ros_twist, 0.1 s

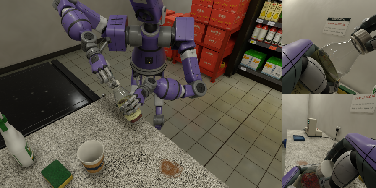R 520 -145 215, 29 52 -80, 92 10 39, 35, tips 16 21 124, 23 71 125, 6 71 125, -10 41 64. L 562 -119 124, 57 -79 -25, -75 -37 -54, 45, tips 20 -26 121, 22 -104 125, 4 -68 123, -15 -71 120. Camera 1120 -15 658, -77 -2 -64, -4 100 1

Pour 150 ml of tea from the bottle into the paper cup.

right_twist: {linear: {x: 0.001, y: 0.002, z: 0.005}, angular: {x: -0.49, y: -0.94, z: 1.40}}
right_gripper: {position: 0.020}
right_thumb: {thumb_x: -0.004, thumb_y: 0.020, thumb_z: -0.012}
right_index: {index_x: 0.002, index_y: -0.013, index_z: -0.006}
right_middle: {middle_x: 0.001, middle_y: -0.019, middle_z: -0.009}
right_ring: {ring_x: 0.000, ring_y: 0.001, ring_z: -0.019}
left_twist: {linear: {x: 0.000, y: 0.000, z: 0.000}, angular: {x: 0.00, y: 0.00, z: 0.00}}
left_gripper: {position: 0.030}
left_thumb: {thumb_x: 0.000, thumb_y: 0.000, thumb_z: 0.000}
left_index: {index_x: 0.000, index_y: 0.000, index_z: 0.000}
left_middle: {middle_x: 0.000, middle_y: 0.000, middle_z: 0.000}
left_ring: {ring_x: 0.000, ring_y: 0.000, ring_z: 0.000}
